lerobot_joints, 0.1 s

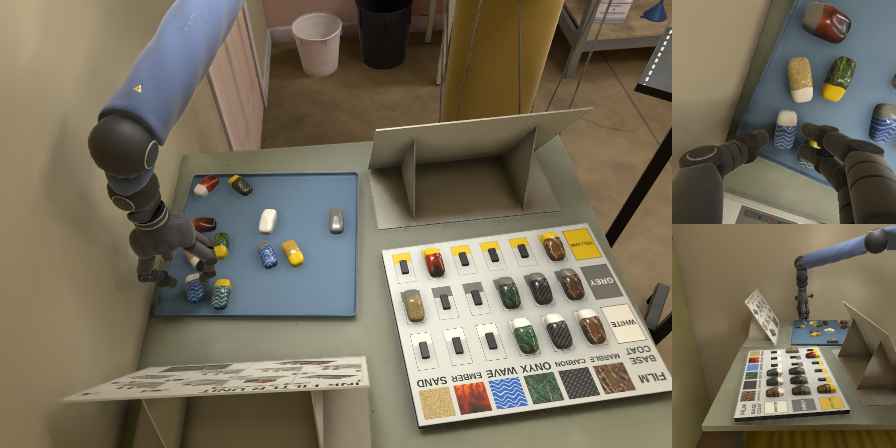R joints 85 54 -107 37 -75 15 -34, 808 -858 61, 0 1 -100, -34 94 1, 40, tips 0 -32 177, 15 30 178, -15 30 178. Torso joints 844. Base. Camera 1343 -518 886, -61 -4 -79, 2 100 -6
{"j1.pos": 84.8, "j2.pos": 53.5, "j3.pos": -107.1, "j4.pos": 36.6, "j5.pos": -74.5, "j6.pos": 15.2, "j7.pos": -34.4, "grip.pos": 26, "thumb_x.pos": 0.0, "thumb_y.pos": -31.7, "thumb_z.pos": 176.5, "index_x.pos": 15.2, "index_y.pos": 30.3, "index_z.pos": 178.4, "middle_x.pos": -15.2, "middle_y.pos": 30.4, "middle_z.pos": 178.4, "t1.pos": 843.6, "forward.pos": 0.0, "left.pos": 0.0, "turn_left.pos": 0.0}

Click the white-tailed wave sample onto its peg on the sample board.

{"j1.pos": 84.3, "j2.pos": 53.5, "j3.pos": -106.7, "j4.pos": 36.6, "j5.pos": -74.0, "j6.pos": 14.7, "j7.pos": -33.2, "grip.pos": 26, "thumb_x.pos": 0.0, "thumb_y.pos": -32.0, "thumb_z.pos": 176.6, "index_x.pos": 15.2, "index_y.pos": 30.2, "index_z.pos": 178.5, "middle_x.pos": -15.2, "middle_y.pos": 30.5, "middle_z.pos": 178.3, "t1.pos": 843.6, "forward.pos": 0.1, "left.pos": 0.1, "turn_left.pos": 0.0}
